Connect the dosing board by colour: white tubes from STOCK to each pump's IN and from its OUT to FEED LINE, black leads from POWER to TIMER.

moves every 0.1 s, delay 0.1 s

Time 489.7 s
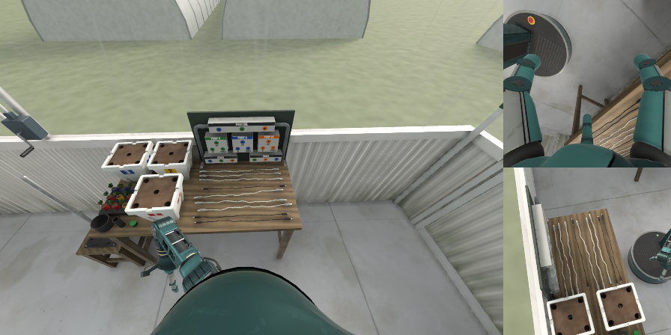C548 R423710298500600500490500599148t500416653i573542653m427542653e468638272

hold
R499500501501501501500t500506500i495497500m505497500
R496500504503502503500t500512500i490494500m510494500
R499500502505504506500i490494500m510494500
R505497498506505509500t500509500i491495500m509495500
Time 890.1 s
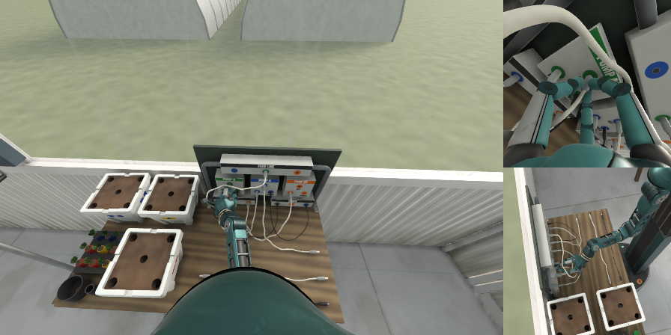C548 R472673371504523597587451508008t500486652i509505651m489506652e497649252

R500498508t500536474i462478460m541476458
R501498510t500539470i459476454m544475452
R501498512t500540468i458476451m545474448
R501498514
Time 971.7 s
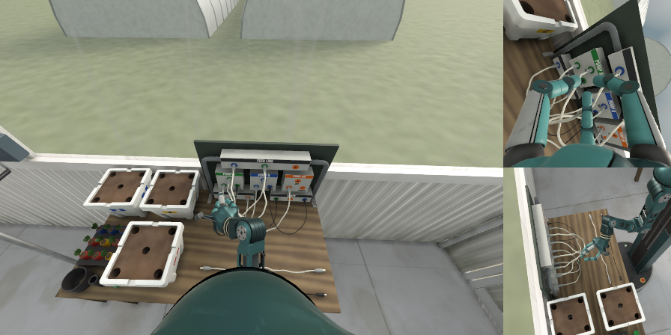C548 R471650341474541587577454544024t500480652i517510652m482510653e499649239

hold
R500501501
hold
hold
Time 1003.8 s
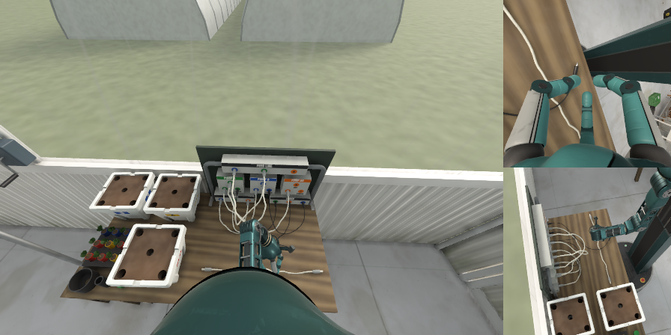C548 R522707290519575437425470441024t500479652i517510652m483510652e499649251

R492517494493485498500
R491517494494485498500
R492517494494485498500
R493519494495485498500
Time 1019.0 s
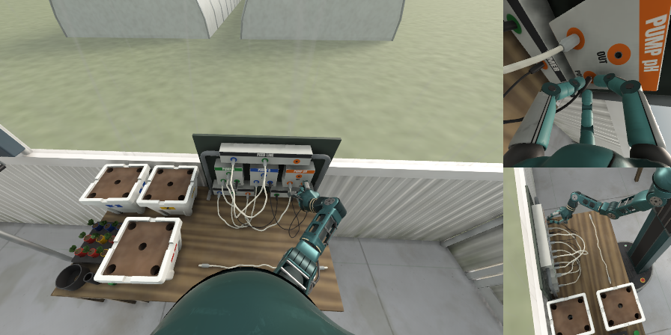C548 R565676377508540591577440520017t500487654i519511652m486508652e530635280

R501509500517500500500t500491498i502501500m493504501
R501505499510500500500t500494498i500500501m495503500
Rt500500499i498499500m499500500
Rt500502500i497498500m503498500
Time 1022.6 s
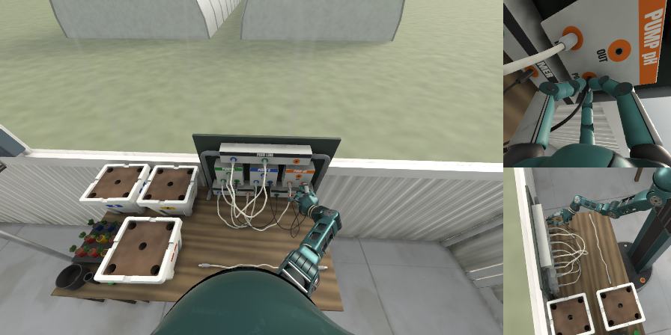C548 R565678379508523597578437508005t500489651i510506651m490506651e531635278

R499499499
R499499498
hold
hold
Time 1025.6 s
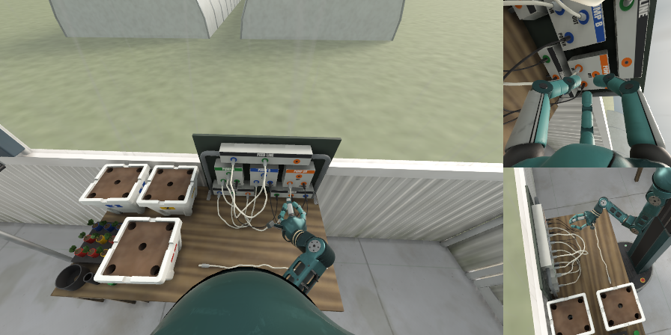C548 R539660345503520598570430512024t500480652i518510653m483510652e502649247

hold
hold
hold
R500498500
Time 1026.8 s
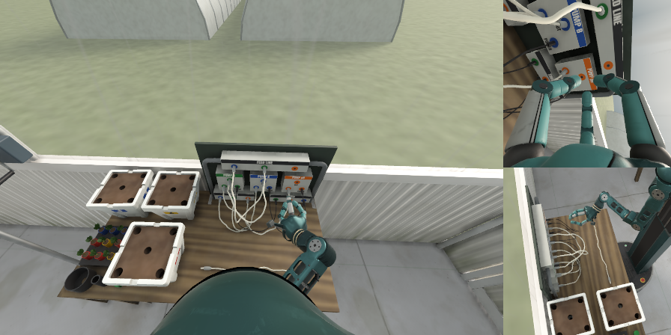C548 R539658345503520598570430513024t500480652i518510653m483510652e503649247

hold
hold
hold
hold
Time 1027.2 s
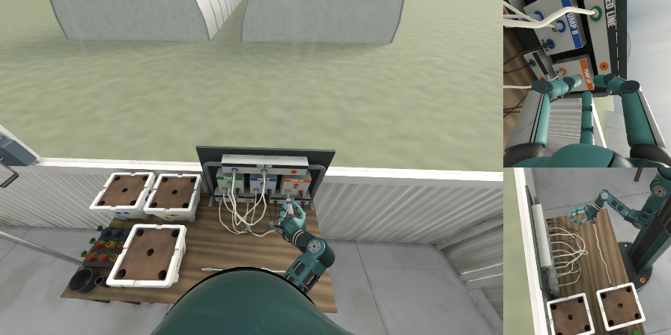C548 R539660345503520598570430513024t500480652i518510653m483510652e502649247

hold
R492503494499497500500
R482508487498493500500
R472514481497489500500
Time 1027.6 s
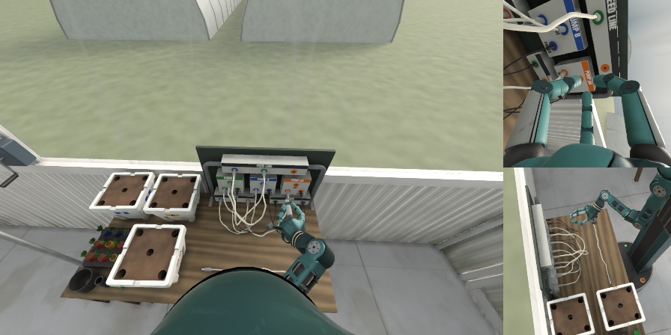C548 R536661343499521598570430516024t500480652i518510653m483510652e502649246

R464518477496487500500
R461520475495485500500
R461521475495484500500
R462522476494484500500
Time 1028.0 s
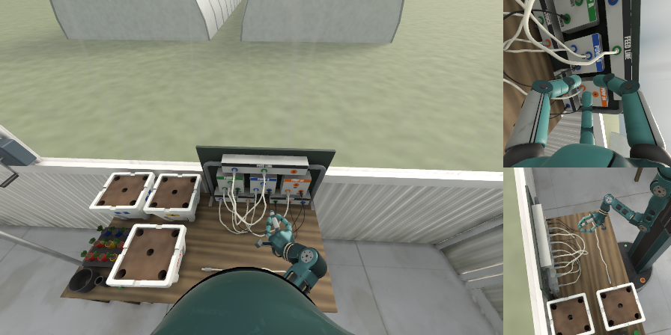C548 R520669333480527594564432534024t500480652i518510653m483510652e496649241

R462523477494483500500
R463524479494483500500
R464525480493483499500
R465525480493483499500
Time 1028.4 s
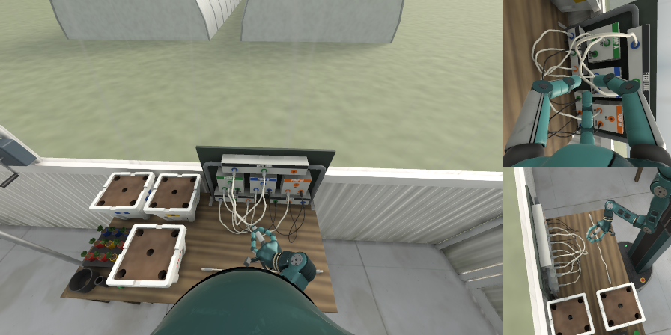C548 R503680322457536583553435555024t500480652i518510653m483510652e492649236

R466525481494483499500
R467525483494483499500
R468526484493483499500
R469527485493483499500
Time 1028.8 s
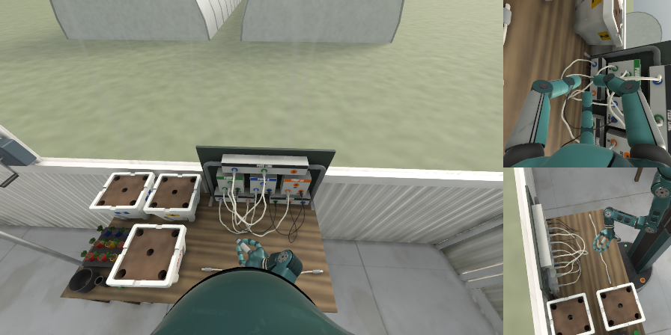C548 R487692314438543566535441572024t500480652i518510653m483510652e492649234

R470527486493484498500
R471528487493484497500
R471529488493483497500
R472531489493484497500
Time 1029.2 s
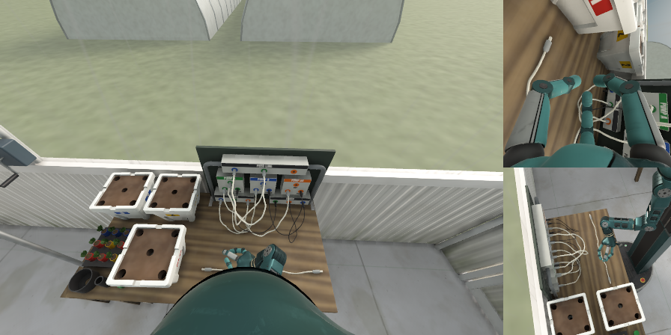C548 R473704307426551543514448585024t500480652i518510653m483510652e496649236

R474533490493484497500
R476536491494485497500
R479536493495486497500
R485532495496490497500
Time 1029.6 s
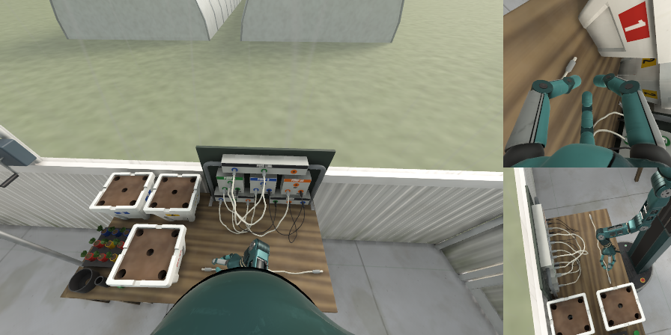C548 R461720301421558520491456590024t500480652i518510653m483510652e499649246

R491526497497494498500
R496518498
R499510499
R500505499
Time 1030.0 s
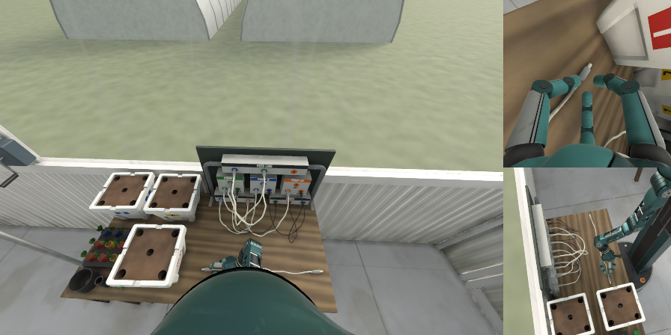C548 R458730300421560511483460590024t500480652i518510653m483510652e499648257

hold
hold
R500500501500499500500
hold
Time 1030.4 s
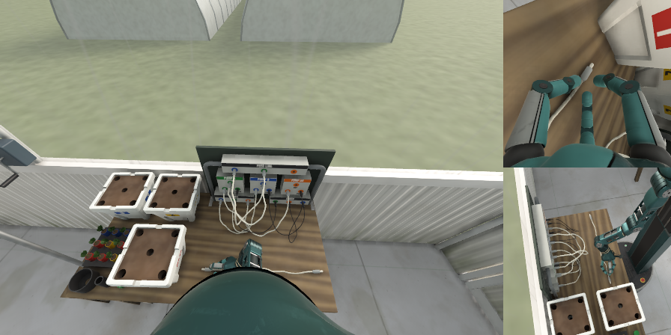C548 R458731300421560511482460590024t500480652i518510653m483510652e499648258

hold
hold
R492501501500507500500
R484503501500514499500
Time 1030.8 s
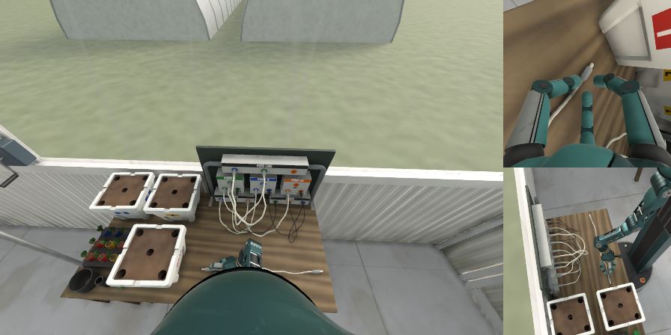C548 R457731300421560512483460590024t500480652i518510653m483510652e499648258

R482503500499517499500
R484503501500516500500
R489507501500510500500
R495511501
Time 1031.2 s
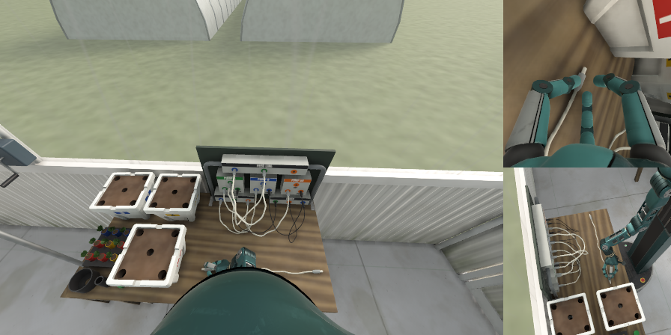C548 R450733301426561529504460592024t500480652i518510653m483510652e498649250

R498511501
R500507501
R500504500
Rt500498501
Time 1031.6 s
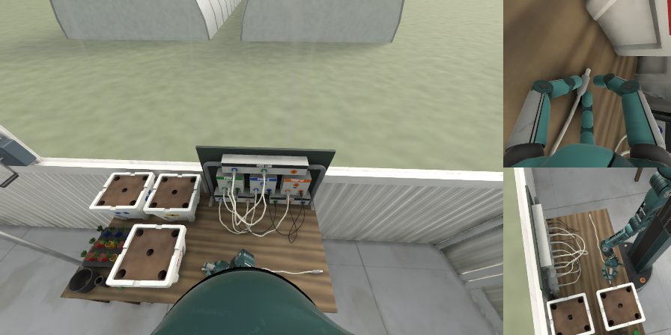C548 R449736301426560530505460592022t500481652i518510653m483510652e497649253

Rt500497501m499501501
Rm498501501
Rt500508501m509495501
Rt500523494m519489492
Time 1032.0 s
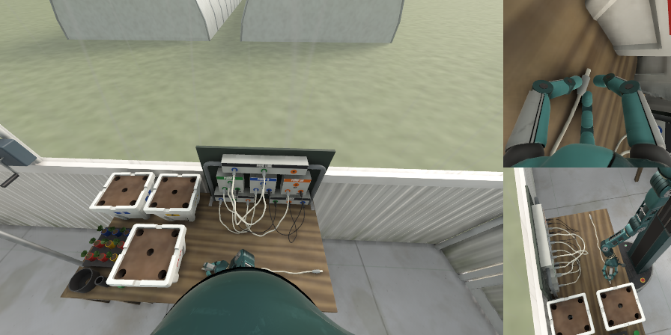C548 R449736302426560530505460592022t500482651i518510653m484509652e497649253

Rt500521494
Rt500517493m515490491
Rt500516493m515490491
Rt500515493m515490491
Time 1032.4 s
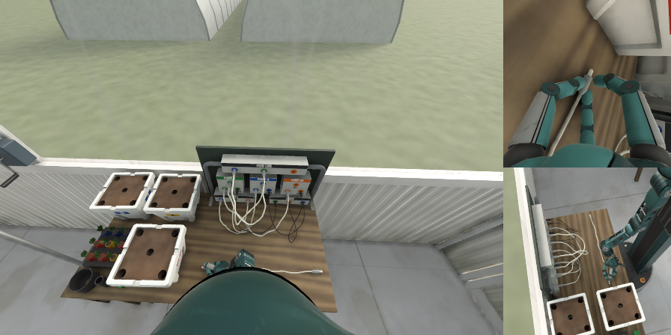C548 R449736302426560530505460592017t500487654i518510653m486508653e497649253

Rm515490491
hold
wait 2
R500496500
R500487500
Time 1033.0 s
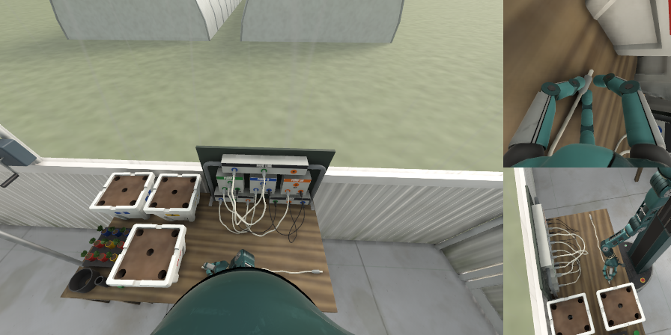C548 R449736302426560530505460592017t500487654i518510653m486508653e497649253

R499475501500501500500
R500465500500503500500
R500458501500505501500
R500454503500506501500
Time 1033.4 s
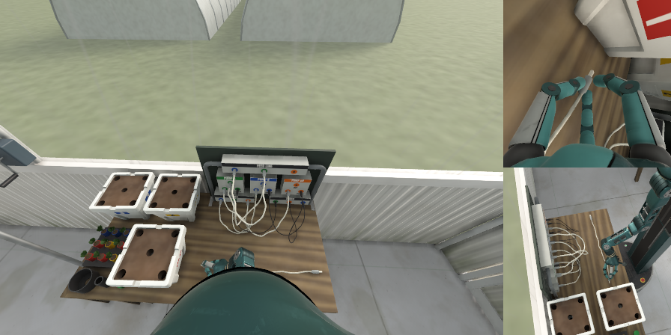C548 R449726302428561532507461592017t500488654i518510653m485509653e499649244

R500451506500509501500
R500449508501511501500
R502447510501513501500
R504447512501514502500
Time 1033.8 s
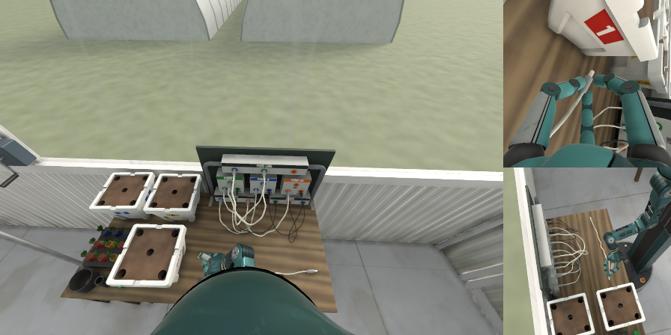C548 R450705304432561541519460590017t500488654i518510653m485509653e500649233

R507449516502515503500
R511451519503516503500
R517455522503517504500
R524460524503517504500
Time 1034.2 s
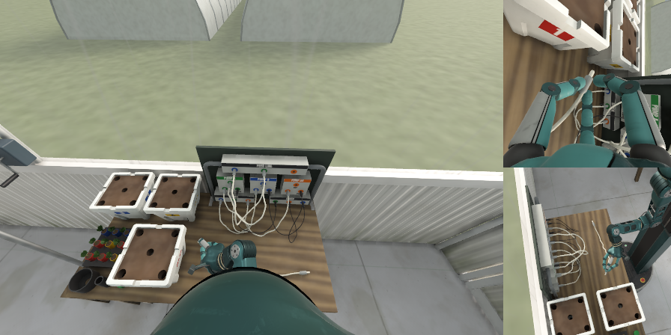C548 R453682312441558557539459582017t500488654i518510653m485509653e500648228

R531467525504517503500
R538473524503516501500
R543479522502515501500
R546484521502515501500
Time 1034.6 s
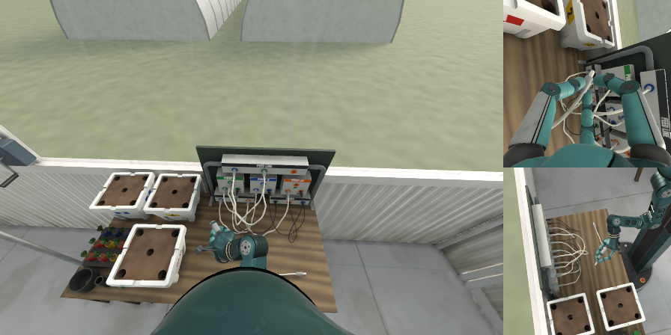C548 R467667322456553572560458568017t500488654i518510653m485509653e498648230

R548490520501515500500
R549493519500514499500
R549496520499513499500
R549499520499513499500
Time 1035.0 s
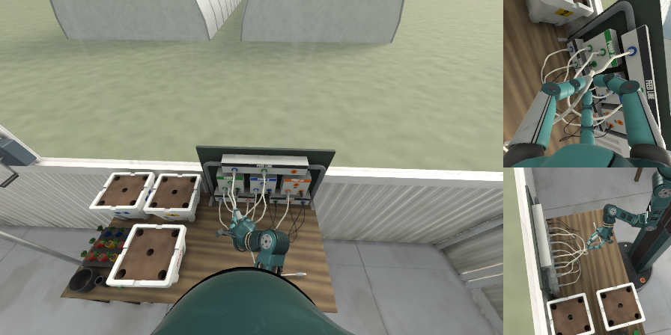C548 R488662332472552581574457553017t500488654i518510653m485509653e496649237

R549502521499512499500
R549503521498512499500
R548505522497511499500
R547507524497511499500
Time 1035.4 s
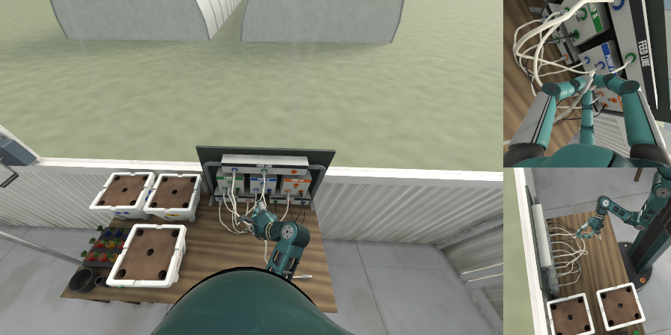C548 R511662341488554584582458539017t500488654i518510653m485509653e501649247

R547509525497511500500
R546511525497510500500
R545512527497510500500
R543513528497510500500
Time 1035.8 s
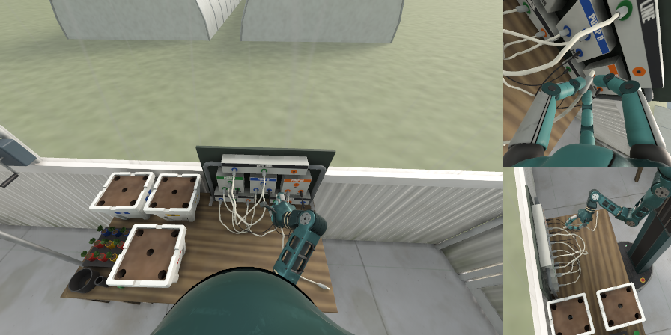C548 R532666352500557582587459528017t500488654i518510653m485509653e510647259

R541515530496509500500
R537517531496508500500
R528517529498506500500
R518515523499504500500
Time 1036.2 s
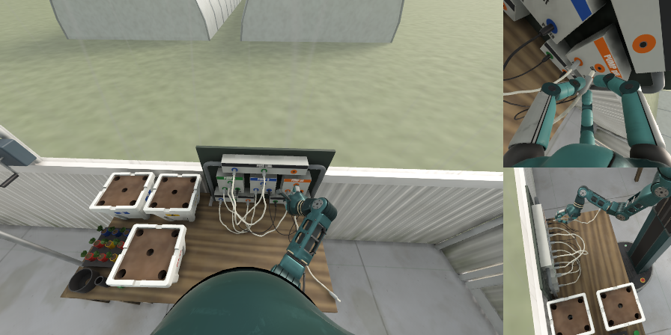C548 R551673365511562578590461518017t500488654i518510653m485509653e520642272

R509511516499502500500
R503506509
R500503504
hold
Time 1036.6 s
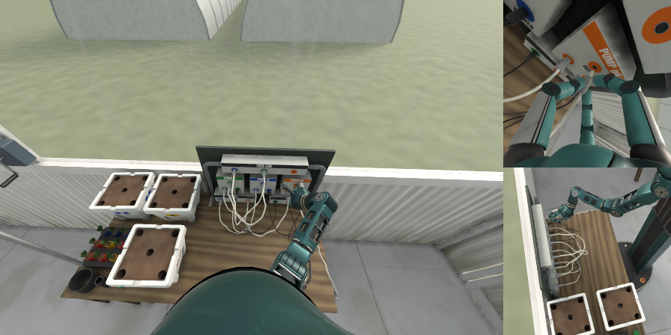C548 R556678372514563577591461515017t500488654i518510653m485509653e525637278

hold
hold
hold
hold
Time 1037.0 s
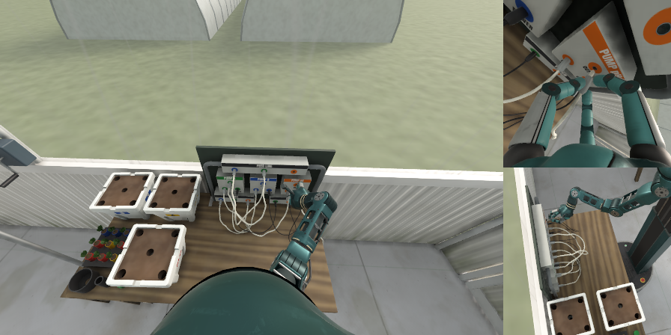C548 R556679373514563577591461515017t500488654i518510653m485509653e525637278

hold
hold
hold
hold
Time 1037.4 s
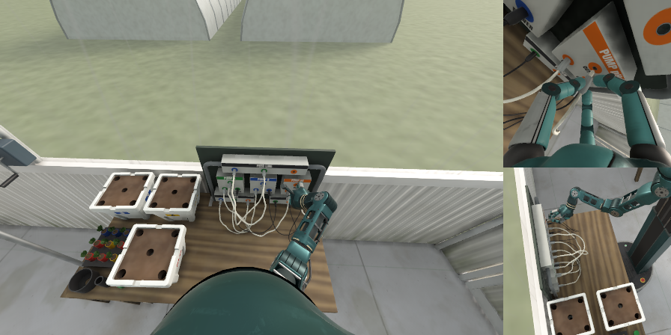C548 R556679373514563577591461515017t500488654i518510653m485509653e525637278

hold
hold
hold
hold
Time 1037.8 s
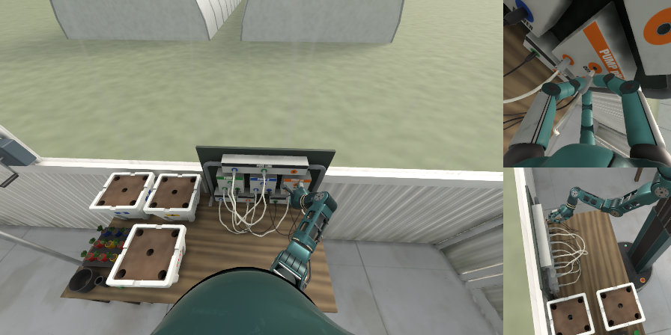C548 R556679373514563577591461515017t500488654i518510653m485509653e525637278

hold
hold
hold
hold
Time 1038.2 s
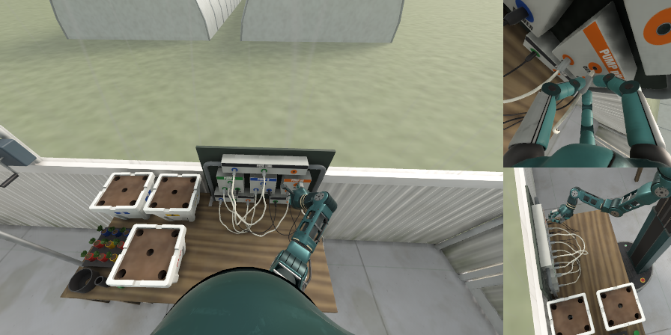C548 R556679373514563577591461515017t500488654i518510653m485509653e525637278

hold
hold
hold
hold
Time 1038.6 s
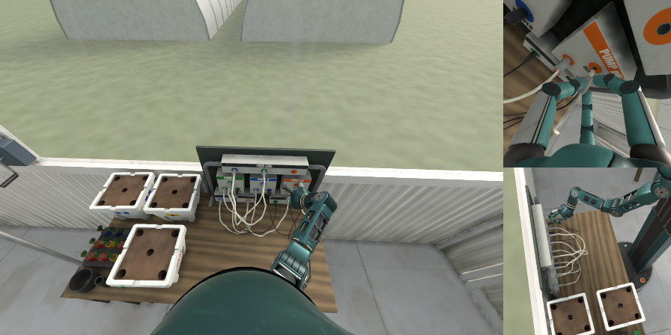C548 R556679373514563577591461515017t500488654i518510653m485509653e525637278

hold
hold
hold
hold
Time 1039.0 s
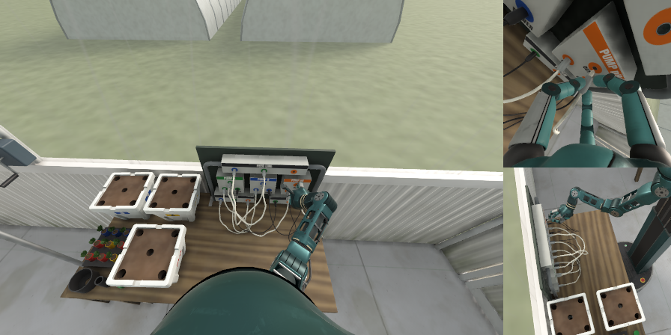C548 R556679373514563577591461515017t500488654i518510653m485509653e525637278

hold
hold
hold
hold
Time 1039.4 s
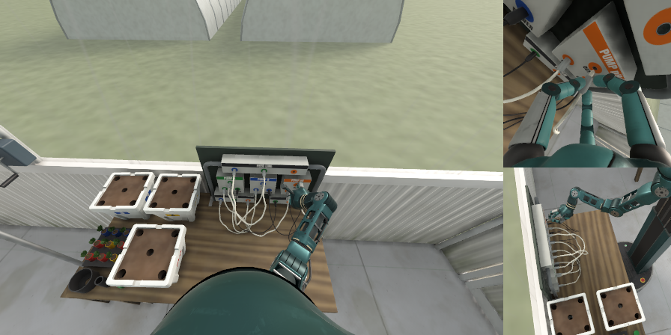C548 R556679373514563577591461515017t500488654i518510653m485509653e525637278

hold
hold
hold
hold
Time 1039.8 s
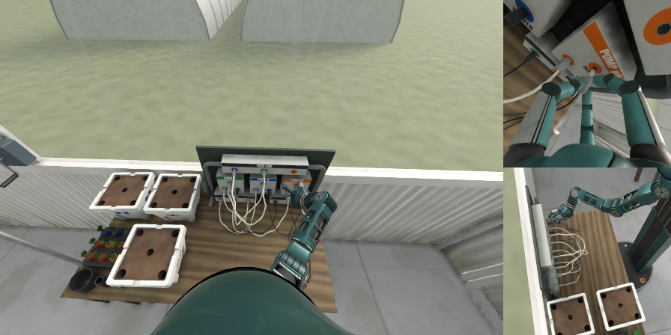C548 R556679373514563577591461515017t500488654i518510653m485509653e525637278

hold
hold
R500499503497503500500
R499499506496506500500
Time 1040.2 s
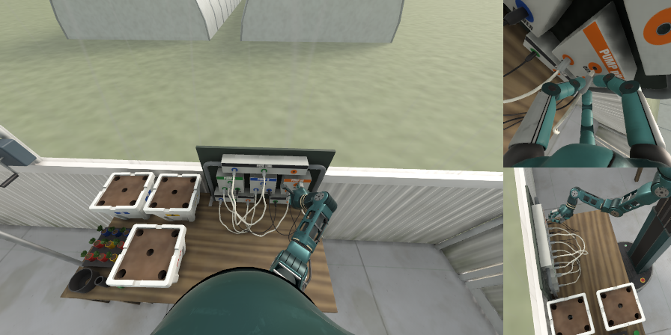C548 R556679373514563577591461515017t500488654i518510653m485509653e525637278

R499499506497504500500
R500500505
R500500504
R500500504
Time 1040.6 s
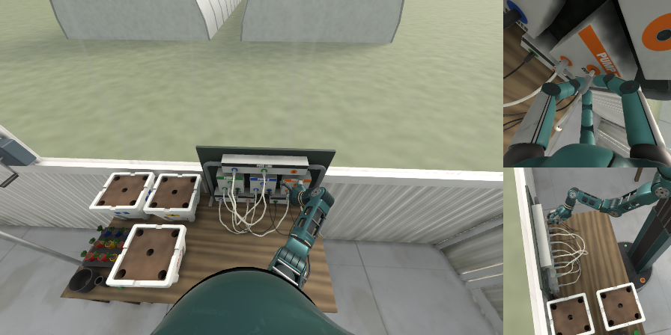C548 R556678375518566573592462512017t500488654i518510653m485509653e525636281

R500500503
R500499502
R500499502
hold
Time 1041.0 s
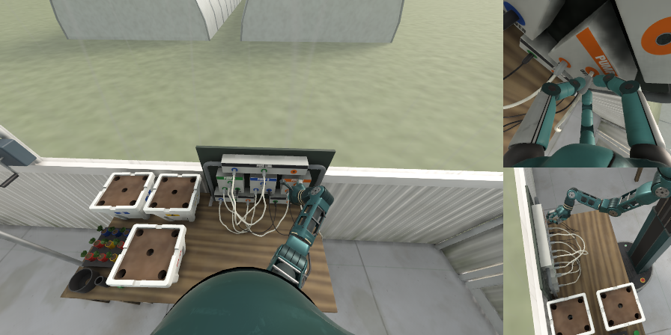C548 R556679376518566573592462512017t500488654i518510653m485509653e525635282

hold
hold
hold
hold
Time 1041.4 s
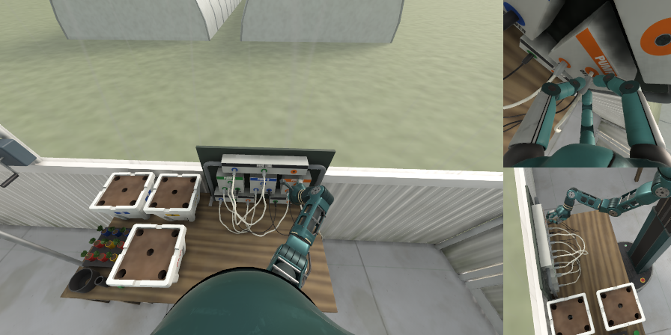C548 R556678377518566573592462512017t500488654i518510653m485509653e525635282

hold
hold
hold
hold
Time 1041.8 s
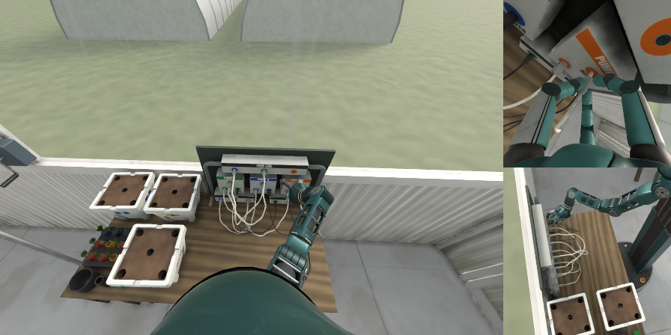C548 R556678377518566573592462512017t500488654i518510653m485509653e525635282

R500500503
R500500505
R500499507
R501498508
